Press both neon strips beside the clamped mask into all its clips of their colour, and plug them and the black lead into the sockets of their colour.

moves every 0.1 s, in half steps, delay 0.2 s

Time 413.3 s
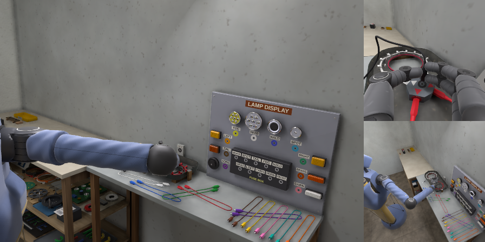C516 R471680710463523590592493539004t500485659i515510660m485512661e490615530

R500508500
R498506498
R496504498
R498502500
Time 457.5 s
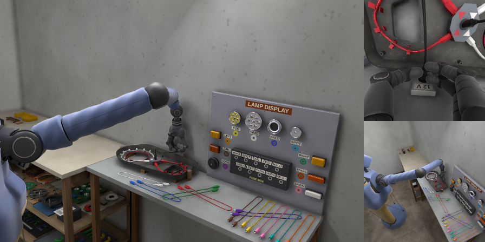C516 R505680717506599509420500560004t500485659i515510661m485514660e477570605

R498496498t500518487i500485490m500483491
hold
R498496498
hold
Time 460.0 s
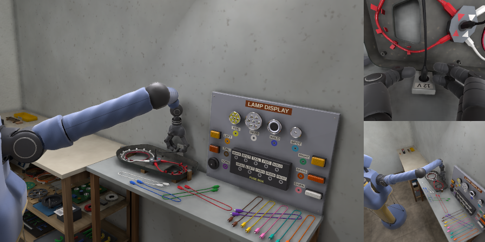C516 R505678717506599509420500560036t500470659i515529660m485529660e478569603

R496484494
R498490496
hold
hold
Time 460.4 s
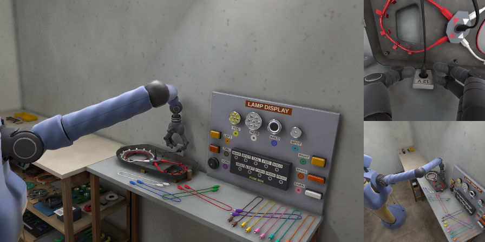C516 R504674716506599509420500560036t500470659i515529660m485529660e477567602

hold
R494490498t500493502i500509505m500509505
R490482497t500489508i500510508m500510508
R480472503t500489508i500510508m500510508e483472517
R467468508i500506505e472456524
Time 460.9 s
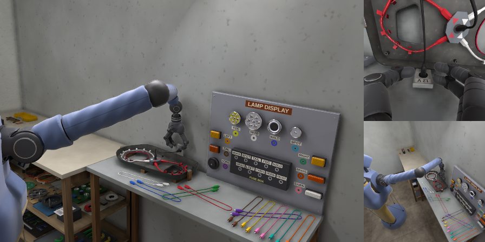C516 R503673716506599509420500560043t500467660i515533663m485533663e477567602

R449470518t500497503e474466530
R438478528t500497502
R429486537t500499500
R425492543t500501499
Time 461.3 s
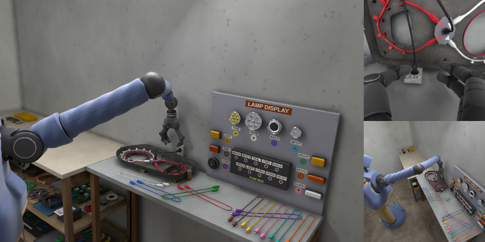C516 R495667720507599509420500560060t500458668i515541669m485540669e472559604

R427492541
R435492535500500502500
R454494525
R471494514
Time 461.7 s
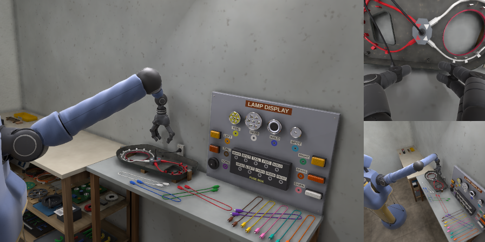C516 R480666729507599508420501560060t500458668i515541669m485540669e467555613

R486496503
hold
hold
R498496498
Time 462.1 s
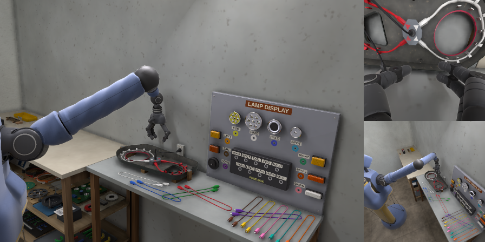C516 R474666732506599508420500560060t500458668i515541669m485540669e464554617

R496494498
R494484494
R491470487
R482450477
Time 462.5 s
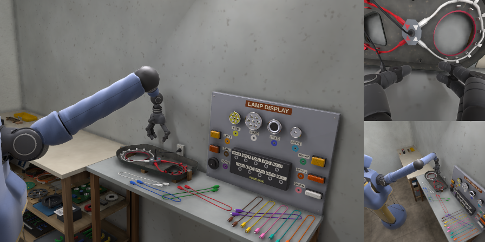C516 R474666732506599508420500560060t500458668i515541669m485540669e465554617

R472434470
R468426468e488460475
R470428468e472442478
R478444476e473452486
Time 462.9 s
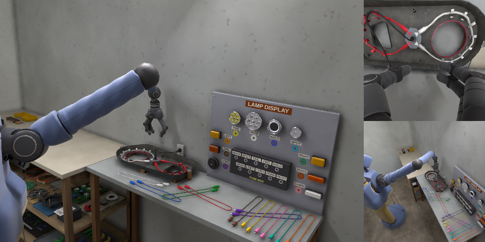C516 R470655727506599509420499560060t500458668i515541669m485540669e465550612

R485464483
R495482492
hold
hold
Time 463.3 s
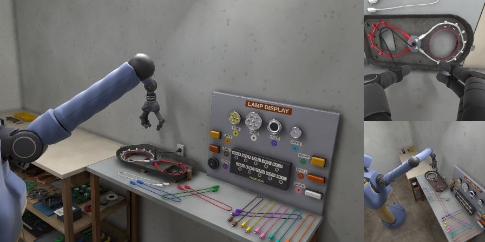C516 R466645723506599509420500560060t500458668i515541669m485540669e460540606

hold
hold
hold
hold
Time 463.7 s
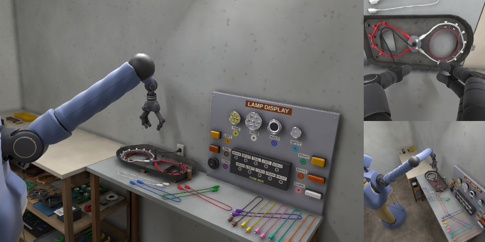C516 R466645723506599508420500560060t500458668i515541669m485540669e460539606

hold
hold
hold
hold
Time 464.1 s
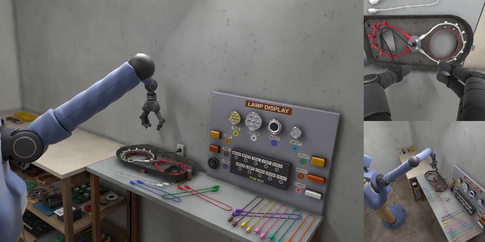C516 R466645723506599508420500560060t500458668i515541669m485540669e460539606

hold
hold
hold
hold
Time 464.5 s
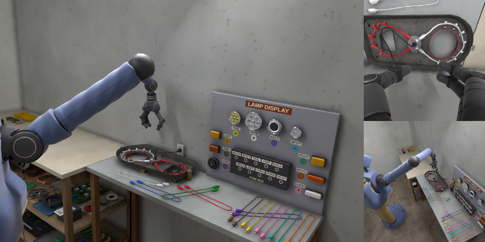C516 R466645723506599508420500560060t500458668i515541669m485540669e460539606

done
